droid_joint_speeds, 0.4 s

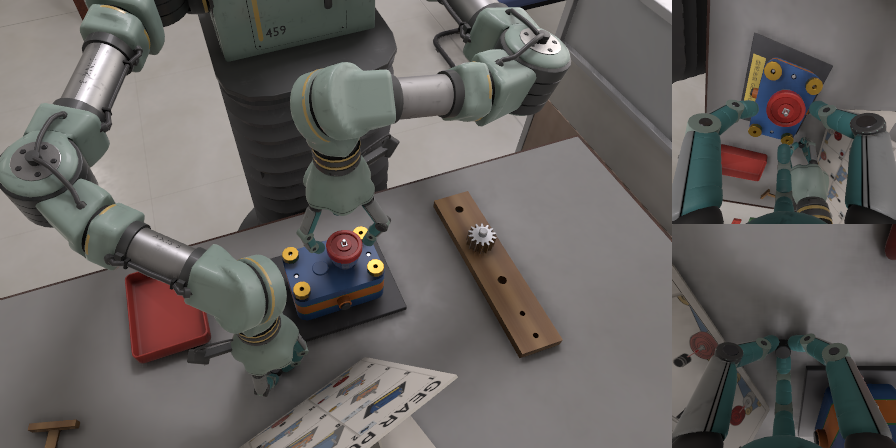R joints 82 32 -98 82 -123 91 54, 560 -197 15, 1 0 -100, -87 50 -1, 13, tips 0 -15 147, 12 7 146, -13 7 146. L joints 85 6 -78 95 -140 128 93, 448 -46 161, 0 0 -100, 64 77 0, 66, tips 0 41 147, 36 -20 147, -36 -21 147. Torso joints 325. Base. Camera 864 -162 763, -57 15 -80, 31 95 -5

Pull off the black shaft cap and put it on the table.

[0.00, 0.00, 0.00, 0.00, 0.00, 0.00, 0.00, 0.80, 0.000, -0.020, -0.001, 0.019, 0.013, 0.000, -0.018, 0.013, -0.001, 0.00, 0.00, 0.00, 0.00, 0.00, 0.00, 0.00, 0.53, 0.000, 0.000, 0.000, 0.000, 0.000, 0.000, 0.000, 0.000, 0.000, 0.000, 0.000, 0.000, 0.000]
